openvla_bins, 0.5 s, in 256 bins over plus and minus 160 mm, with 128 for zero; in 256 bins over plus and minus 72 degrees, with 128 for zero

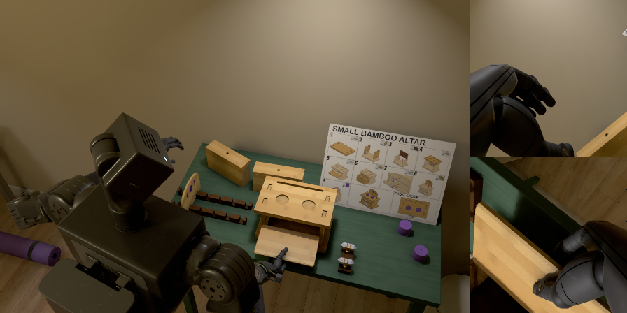R 165 310 1468, 52 -69 51, 26 69 67, 4, tips 12 32 104, 17 49 105, 3 47 105, -10 43 102, -23 44 92. L -201 -7 1554, 58 16 80, -50 84 19, 43, tips 12 -11 104, 18 -67 105, 3 -67 105, -10 -67 102, -24 -69 92. Base. Camera 1342, -6 -71 -70

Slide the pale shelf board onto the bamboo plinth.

131 125 130 124 126 126 1 128 128 128 128 128 128 128 128 128 128 128 128 128 128 128 128 128 128 128 128 128 137 128 128 128 128 128 128 128 128 128 128 128 128 128 128 128 128 128 128
